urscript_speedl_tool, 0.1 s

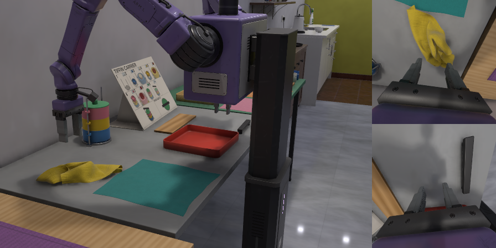R 169 497 1779, 0 100 0, 93 0 -38, 44. L -366 434 1245, 0 100 0, -41 0 -91, 59. Base. Camera 577, 0 30 95, 100 -1 0

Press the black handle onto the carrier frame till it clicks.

speedl(in_tool([0.023, 0.149, 0.039, 0.06, 0.00, -0.07]), a=5) # right
rq_move(137) # right
speedl(in_tool([0.000, 0.000, 0.000, 0.00, 0.00, 0.00]), a=5) # left
rq_move(95) # left
set_base([0.000, 0.000, 0.00])
